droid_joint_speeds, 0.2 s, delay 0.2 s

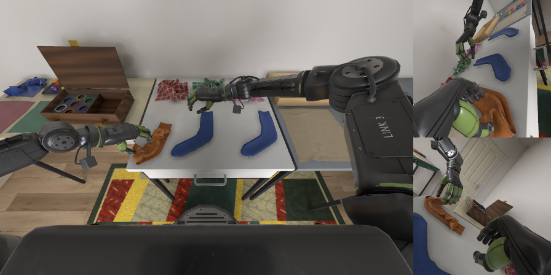R joints 97 21 -127 74 24 36 67, 538 50 863, 5 53 -85, 8 84 53, 21, tips 15 29 124, 21 65 125, 4 65 125, -12 65 122, -27 67 109. L joints 83 89 -101 129 90 -30 -15, 371 253 833, 11 -13 -98, -65 74 -17, 54, tips 15 -12 124, 21 -81 126, 4 -81 126, -12 -82 122, -28 -83 109. Torso joints 327. Base. Head 0 55. Camera 94 2 1288, 57 0 -82, 0 -100 0

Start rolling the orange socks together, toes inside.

[-0.02, 0.00, 0.00, -0.01, 0.00, 0.00, -0.02, 0.78, 0.000, 0.000, 0.000, 0.000, 0.000, 0.000, 0.000, 0.000, 0.000, 0.000, 0.000, 0.000, 0.000, 0.000, 0.000, 0.05, -0.04, -0.02, 0.01, -0.11, -0.10, 0.19, 0.44, 0.000, 0.000, 0.000, 0.000, 0.000, 0.000, 0.000, 0.000, 0.000, 0.000, 0.000, 0.000, 0.000, 0.000, 0.000, 0.009, 0.000, 0.000, 0.00, 0.00, 0.00]
